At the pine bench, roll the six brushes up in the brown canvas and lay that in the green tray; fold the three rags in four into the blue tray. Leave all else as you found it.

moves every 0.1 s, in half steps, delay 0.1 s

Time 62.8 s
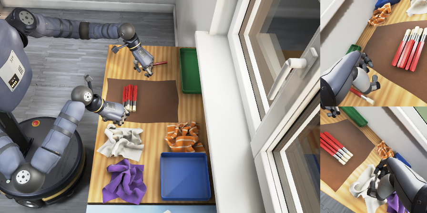C553 R466747414500600500599500515013t517527606i518567608m506543574r490540566l479539559e407720340 L491759492500600500421500561013t517473607i518433608m507457574r490460566l478460559e414745549

L523498548500530500500
L523500548500530500500
L523500546500532498500
L523500546502532498500
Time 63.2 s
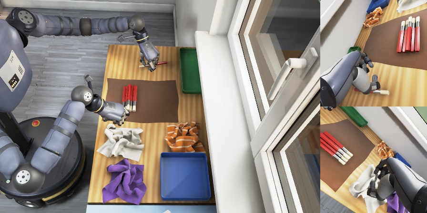C553 R466747414500600500599500515013t517527606i518567608m506543574r490540566l479539559e407720340 L496758502500600499437500578013t517473607i518433608m507457574r490460566l478460559e416740551

L523500546502530500500
L523502542500528500500
L520508534500526500500
L517516526500522500500
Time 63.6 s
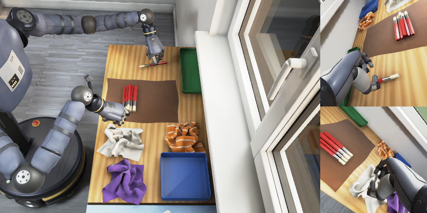C553 R466747414500600500599500515013t517527606i518567608m506543574r490540566l479539559e407720340 L501759512500600499457501590013t517473607i518433608m507457574r490460566l478460559e421735549

L512522519502518500500
L509524513502514500500
L509524507500510500500
L504524504
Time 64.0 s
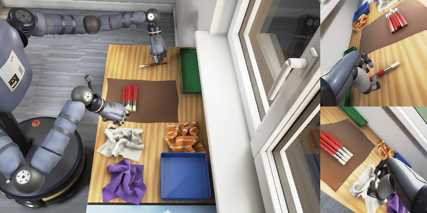C553 R466747414500600500599500515013t517527606i518567608m506543574r490540566l479539559e407720340 L504763517500600500470500596013t517473607i518433608m507457574r490460566l478460559e425733545

L502522502
L500520502
L500518500
L500516500
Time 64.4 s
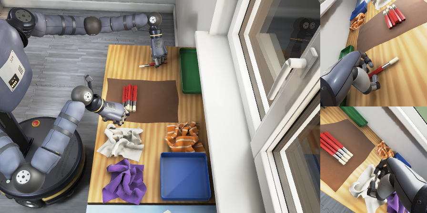C553 R466747414500600500599500515013t517527606i518567608m506543574r490540566l479539559e407720340 L505768517500600500472500596013t517473607i518433608m507457574r490460566l478460559e425733544

L500512500
L500508500
L500506500
hold
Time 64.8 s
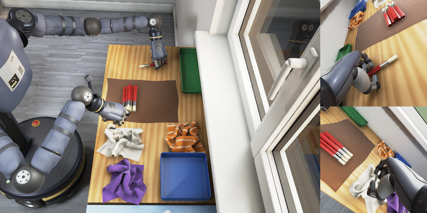C553 R466747414499600500599500515013t517527606i518567608m506543574r490540566l479539559e407720340 L505771517500600500472500596013t517473607i518433608m507457574r490460566l478460559e425734543

hold
hold
Lt500495500i500505500
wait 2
Li500505500
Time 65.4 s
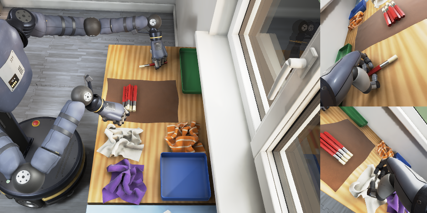C553 R466747414500600500599500515013t517527606i518567608m506543574r490540566l479539559e407720340 L505771517500600499472500596008t517470606i518437607m507457574r490460566l478460559e425734543

L500500500t500499500
Lt500498500i500504501
Lt500499500i500500501
Lt500499499i500502499
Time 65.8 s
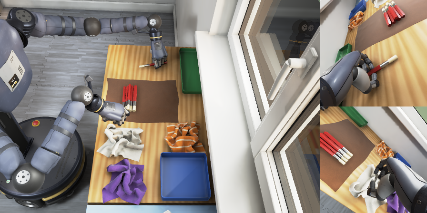C553 R466747414500600500599500515013t517527606i518567608m506543574r490540566l479539559e407720340 L505771517500600500472500596004t517468607i518441608m507457574r490460566l478460559e425734543

Lt501498498i501503498m500500497r500500497l501500497
hold
Lt501497499i501504499m500500497r500500497
Lt500497499m500500497r500500497l500500498
Lm500500497l500500498
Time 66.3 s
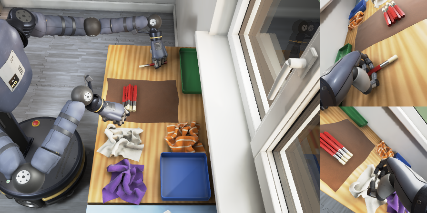C553 R466747414499600500599500515013t517527606i518567608m506543574r490540566l479539559e407720340 L505771517500600500472500596003t518467606i519441607m507456571r490460563l479460556e425734543

Lm500500497r500500497l500500498
Li500504498m500500497l500499498
L500498500
Lm500499498r499499498l500499498
